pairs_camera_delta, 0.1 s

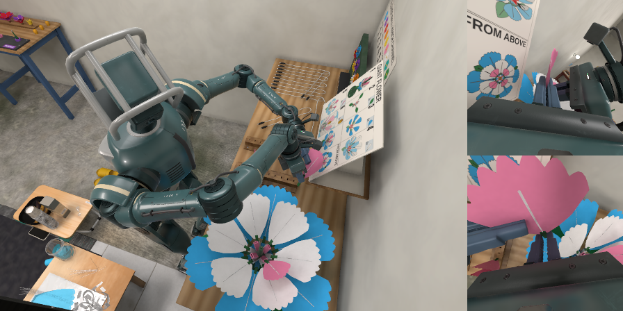R 231 76 902, 39 67 63, 14 63 -76, 9. L 257 18 890, 20 83 -53, -86 -11 -50, 1. Base. Camera 1877, -3 -59 -81

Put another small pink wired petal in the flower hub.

R: position x=+0 y=+0 z=+0 grip=-9 | L: position x=+0 y=+0 z=+0 grip=+16 | base forward=+0 left=+0 turn_left=+0.0
